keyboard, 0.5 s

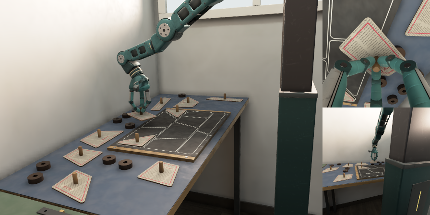R -117 371 1320, -3 100 2, -82 -3 58, 7, tips 0 -11 151, 10 6 151, -11 7 151. Base. Camera 1287, -2 27 96, 100 6 0

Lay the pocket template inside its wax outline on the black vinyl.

> d81 w93 q12 z5 thumb 0 -1 1 index 1 0 1 middle -1 1 2
